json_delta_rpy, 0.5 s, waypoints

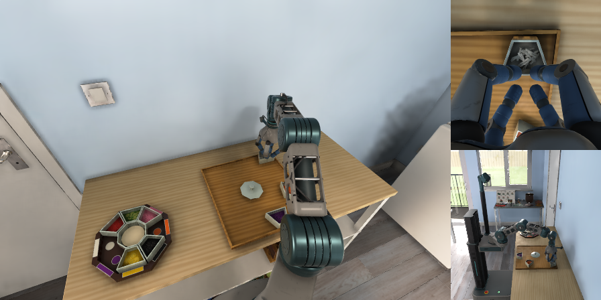R 643 -309 73, -1 0 -100, -71 -70 1, 24, tips 0 -22 157, 21 0 157, 0 21 158, -21 0 157. Base. Camera 19 135 724, 71 -26 -65, -34 -94 0

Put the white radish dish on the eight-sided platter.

{"arm": {"position": {"x": 1.3, "y": 1.8, "z": -22.5}, "rotation": {"roll": -0.1, "pitch": -0.4, "yaw": 0.0}, "grip": 0.08, "thumb": {"thumb_x": 0.0, "thumb_y": 5.0, "thumb_z": 0.0}, "index": {"index_x": -5.0, "index_y": 0.0, "index_z": 0.0}, "middle": {"middle_x": 0.0, "middle_y": -5.0, "middle_z": 0.0}, "ring": {"ring_x": 5.5, "ring_y": 0.0, "ring_z": 0.0}}}
